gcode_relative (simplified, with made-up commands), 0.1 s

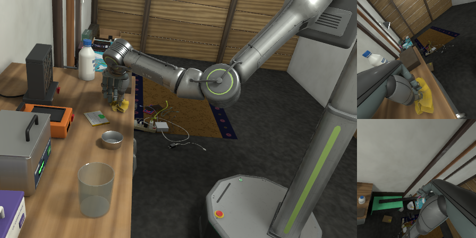R 673 -23 1725, 0 0 -100, 100 0 0, 114, tips 18 -13 147, 25 124 148, 5 125 149, -15 125 145, -33 123 122. L 609 456 819, 1 1 -100, -63 78 0, 0, tips 17 -43 149, 24 -60 149, 5 -60 150, -15 -58 145, -32 -60 130. Camera -11 1275 1365, 36 -79 -50, -85 -49 17

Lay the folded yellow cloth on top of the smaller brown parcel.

G4 P0
